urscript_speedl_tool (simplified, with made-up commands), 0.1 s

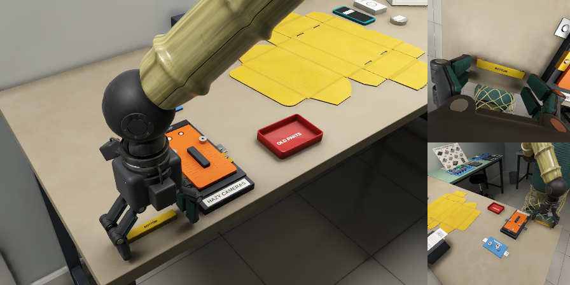R -84 522 415, 0 100 0, 81 0 59, 105. Base. Camera 536, 1 64 77, 100 -1 0

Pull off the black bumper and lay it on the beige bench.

speedl(in_tool([0.021, 0.020, -0.108, 0.00, 0.00, 0.00]), a=5)
rq_move(15)
set_base([0.000, 0.000, 0.00])
